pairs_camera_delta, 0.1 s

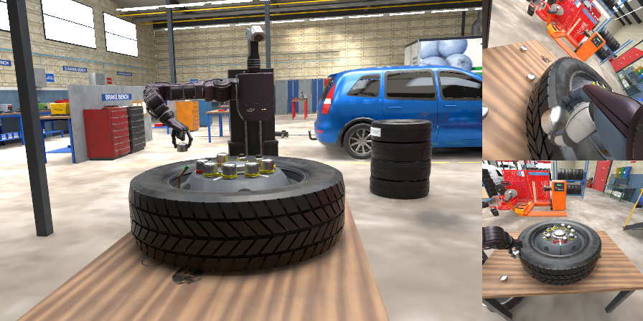R -242 -62 1598, 3 99 17, 98 0 -20, 38, tips 12 13 104, 19 65 105, 5 63 105, -9 35 47, -18 36 43. Base. Camera 463, -3 -98 -17

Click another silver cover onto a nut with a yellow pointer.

position x=+33 y=-15 z=-28 rotation rx=+0.2 ry=+2.1 rz=+0.4 grip=-15 thumb thumb_x=+1 thumb_y=+12 thumb_z=-2 index index_x=-1 index_y=-6 index_z=-1 middle middle_x=+0 middle_y=-6 middle_z=-1 ring ring_x=+0 ring_y=+0 ring_z=+0 little little_x=+0 little_y=+0 little_z=+0 | base forward=+0 left=+0 turn_left=+0.0
